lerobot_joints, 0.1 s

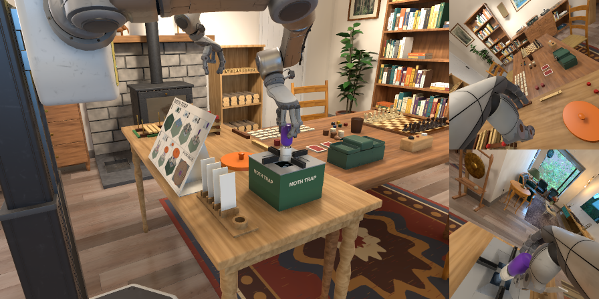R joints 91 32 -103 76 -93 96 -24, 610 -142 224, 0 1 -100, -10 -99 -1, 45, tips 14 20 134, 26 81 135, 7 81 135, -11 43 71. L joints 80 84 -73 122 -116 74 -103, 555 299 382, 0 0 -100, -97 -26 0, 47, tips 13 -19 134, 25 -82 135, 6 -82 135, -11 -44 71. Torso joints 845. Base. Camera 53 -857 487, 40 85 -34, 90 -43 -2
{"right_j1.pos": 90.6, "right_j2.pos": 31.9, "right_j3.pos": -102.9, "right_j4.pos": 75.9, "right_j5.pos": -92.6, "right_j6.pos": 95.9, "right_j7.pos": -23.5, "right_grip.pos": 43, "right_thumb_x.pos": 13.7, "right_thumb_y.pos": 20.4, "right_thumb_z.pos": 133.6, "right_index_x.pos": 25.9, "right_index_y.pos": 81.1, "right_index_z.pos": 135.4, "right_middle_x.pos": 6.9, "right_middle_y.pos": 81.2, "right_middle_z.pos": 135.0, "right_ring_x.pos": -10.9, "right_ring_y.pos": 43.1, "right_ring_z.pos": 71.4, "left_j1.pos": 80.2, "left_j2.pos": 83.7, "left_j3.pos": -72.9, "left_j4.pos": 121.9, "left_j5.pos": -115.7, "left_j6.pos": 73.8, "left_j7.pos": -102.9, "left_grip.pos": 45, "left_thumb_x.pos": 13.4, "left_thumb_y.pos": -18.9, "left_thumb_z.pos": 133.7, "left_index_x.pos": 25.5, "left_index_y.pos": -82.0, "left_index_z.pos": 135.4, "left_middle_x.pos": 6.4, "left_middle_y.pos": -82.1, "left_middle_z.pos": 135.4, "left_ring_x.pos": -10.7, "left_ring_y.pos": -43.9, "left_ring_z.pos": 70.8, "t1.pos": 844.9, "forward.pos": 0.0, "left.pos": 0.0, "turn_left.pos": 0.0}

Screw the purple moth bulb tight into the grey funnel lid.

{"right_j1.pos": 93.7, "right_j2.pos": 35.3, "right_j3.pos": -105.6, "right_j4.pos": 88.2, "right_j5.pos": -104.6, "right_j6.pos": 87.3, "right_j7.pos": -37.9, "right_grip.pos": 43, "right_thumb_x.pos": 13.6, "right_thumb_y.pos": 19.9, "right_thumb_z.pos": 133.8, "right_index_x.pos": 25.8, "right_index_y.pos": 80.7, "right_index_z.pos": 135.3, "right_middle_x.pos": 6.8, "right_middle_y.pos": 80.6, "right_middle_z.pos": 134.9, "right_ring_x.pos": -10.9, "right_ring_y.pos": 43.1, "right_ring_z.pos": 71.5, "left_j1.pos": 80.3, "left_j2.pos": 83.7, "left_j3.pos": -72.9, "left_j4.pos": 121.9, "left_j5.pos": -115.7, "left_j6.pos": 73.8, "left_j7.pos": -102.9, "left_grip.pos": 46, "left_thumb_x.pos": 13.2, "left_thumb_y.pos": -18.5, "left_thumb_z.pos": 133.8, "left_index_x.pos": 25.6, "left_index_y.pos": -82.8, "left_index_z.pos": 135.3, "left_middle_x.pos": 6.9, "left_middle_y.pos": -82.5, "left_middle_z.pos": 135.1, "left_ring_x.pos": -10.7, "left_ring_y.pos": -43.8, "left_ring_z.pos": 70.6, "t1.pos": 844.9, "forward.pos": 0.0, "left.pos": 0.0, "turn_left.pos": 0.0}
